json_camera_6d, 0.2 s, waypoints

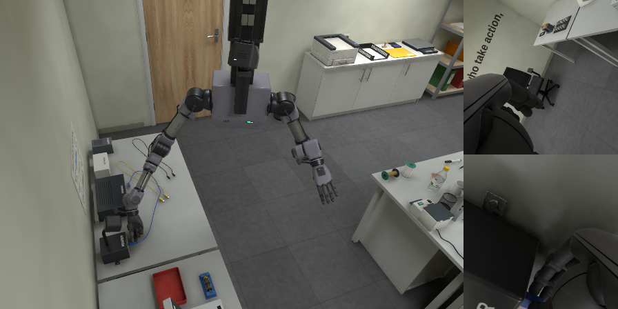R -522 459 1716, 21 77 -60, -3 62 78, 5, tips 13 36 124, 21 56 125, 5 57 125, -12 43 55, -28 40 51. L 430 183 1533, 35 79 50, 2 -54 84, 96, tips 15 12 123, 26 -105 124, 5 -106 125, -16 -106 122, -40 -102 103. Base. Camera 1535, 6 -76 -65
{"right": {"position": [-0.522, 0.459, 1.716], "rotation": [-0.977, 0.148, -0.153, -0.029, 0.621, 0.783], "gripper": 0.005, "thumb": [0.013, 0.036, 0.124], "index": [0.021, 0.056, 0.125], "middle": [0.005, 0.057, 0.125], "ring": [-0.012, 0.043, 0.055], "little": [-0.028, 0.040, 0.051]}, "left": {"position": [0.430, 0.183, 1.533], "rotation": [-0.936, 0.287, 0.206, 0.020, -0.538, 0.843], "gripper": 0.096, "thumb": [0.015, 0.012, 0.123], "index": [0.026, -0.105, 0.124], "middle": [0.005, -0.106, 0.125], "ring": [-0.016, -0.106, 0.122], "little": [-0.040, -0.102, 0.103]}, "base": [0.000, 0.000, 0.000]}

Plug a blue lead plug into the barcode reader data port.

{"right": {"position": [-0.526, 0.459, 1.713], "rotation": [-0.977, 0.145, -0.154, -0.031, 0.622, 0.782], "gripper": 0.000, "thumb": [0.016, 0.052, 0.118], "index": [0.021, 0.050, 0.122], "middle": [0.005, 0.049, 0.122], "ring": [-0.012, 0.043, 0.055], "little": [-0.027, 0.040, 0.051]}, "left": {"position": [0.428, 0.184, 1.532], "rotation": [-0.936, 0.286, 0.205, 0.020, -0.537, 0.843], "gripper": 0.096, "thumb": [0.015, 0.012, 0.123], "index": [0.026, -0.105, 0.124], "middle": [0.005, -0.106, 0.125], "ring": [-0.016, -0.106, 0.122], "little": [-0.040, -0.102, 0.103]}, "base": [0.000, 0.000, 0.000]}
